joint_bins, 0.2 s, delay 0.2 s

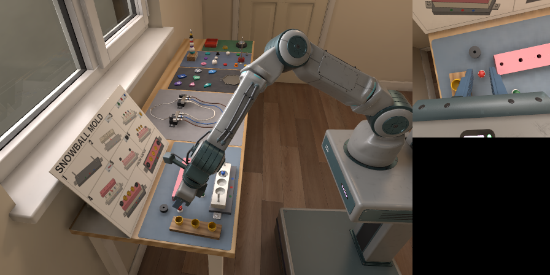R joints 6 56 46 88 -77 49 -94, 687 199 56, 42 -9 -90, -22 -98 0, 29. Torso joints 474. Base. Camera 557 713 740, 6 -76 -64, -100 -6 -3

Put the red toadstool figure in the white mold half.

128 128 128 128 128 128 128 68 128 128 128 128
